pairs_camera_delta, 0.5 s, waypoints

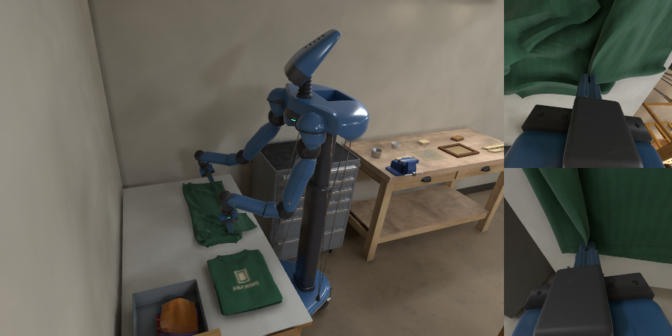R -280 95 2282, 31 80 52, -92 39 -5, 4. L -121 346 1807, 9 86 50, 96 -20 18, 3. Base. Camera 1206, 3 -88 -48

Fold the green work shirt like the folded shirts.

R: rotation rx=+0.0 ry=+0.0 rz=-0.1 grip=+1 | L: position x=-8 y=+0 z=-2 rotation rx=+0.0 ry=+0.1 rz=+0.0 grip=+19 | base forward=+0 left=+0 turn_left=+0.0
